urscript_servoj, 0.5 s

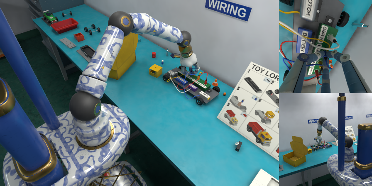R joints -29 52 -41 82 44 40 -14, 690 30 79, 35 -3 -94, 92 -18 35, 6, tips 0 -11 145, 8 6 146, -10 7 146. Torso joints 506. Base. Camera -70 -530 790, 42 59 -69, 79 -61 -5
servoj([-0.5100, 0.9116, -0.7198, 1.4264, 0.7757, 0.7051, -0.2419])
rq_move(244)
set_thumb([0.000, -0.011, 0.145])
set_index([0.008, 0.006, 0.146])
set_middle([-0.010, 0.007, 0.146])
set_torso([0.506])
set_base([0.000, 0.000, 0.0000])

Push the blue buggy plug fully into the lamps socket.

servoj([-0.4540, 1.0108, -0.7357, 1.2188, 0.7136, 0.9351, -0.1452])
rq_move(189)
set_thumb([0.000, 0.018, 0.124])
set_index([-0.027, -0.015, 0.111])
set_middle([0.025, -0.015, 0.112])
set_base([0.000, 0.000, 0.0002])
